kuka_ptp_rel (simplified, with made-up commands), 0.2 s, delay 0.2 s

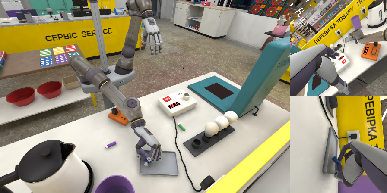R joints -8 77 41 -100 23 39, 877 -162 23, 48 -53 -70, 84 50 20, 0, tips 17 38 113, 24 63 114, 6 33 87, -11 29 77. L joints -38 5 102 -39 57 40, 445 132 306, 0 0 -100, -99 14 0, 106, tips 17 12 136, 28 -115 137, 5 -116 138, -18 -116 134. Camera 1084 -318 600, -63 43 -64, 54 84 2

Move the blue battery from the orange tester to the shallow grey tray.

R: PTP_REL {A1 0.10, A2 -0.03, A3 0.15, A4 -0.35, A5 -0.06, A6 0.34}
R: SET_ring({ring_x 0.1, ring_y 0.0, ring_z 1.8})
